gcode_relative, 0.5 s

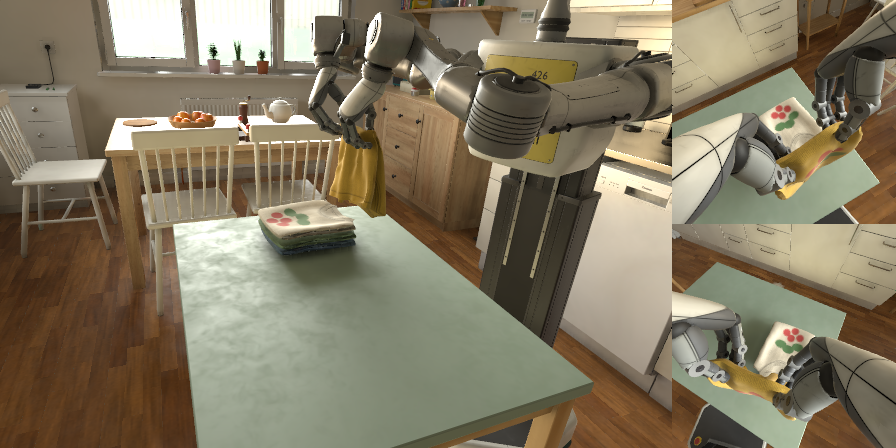R 394 -300 273, -46 44 -77, 82 -11 -56, 5, tips 17 41 134, 24 62 135, 7 62 135, -11 58 132. L 407 -203 265, -51 -11 -85, -84 27 47, 3, tips 17 -42 134, 26 -60 136, 7 -61 135, -12 -55 131. Camera 1066 560 489, -56 -72 -41, -80 59 5

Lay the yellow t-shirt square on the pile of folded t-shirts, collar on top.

T1 G91 G1 X-0.9 Y-1.7 Z-9.8 A0.2 B0.6 C-0.3 S0.0
T2 G91 G1 X-0.7 Y-2.0 Z-9.9 A-0.1 B1.0 C0.0 S0.0
